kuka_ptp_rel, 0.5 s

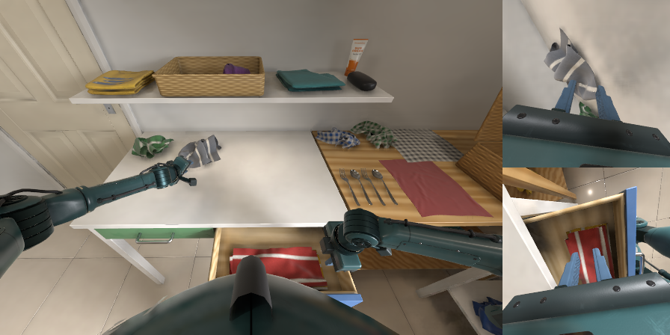R joints 48 61 -84 127 49 -76 -21, 319 -227 854, 10 0 -99, -99 -1 -10, 24. L joints 61 39 -90 66 11 -23 -47, 686 280 874, 83 -7 -55, -40 60 -69, 37. Torso joints 470. Base. Head 0 43. Camera 112 0 1404, 73 0 -68, 0 -100 0

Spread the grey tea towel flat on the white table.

L: PTP_REL {A1 4.58, A2 -6.63, A3 -7.82, A4 -4.15, A5 -1.65, A6 -4.11, A7 -10.95}
L: GRIP(39.7)
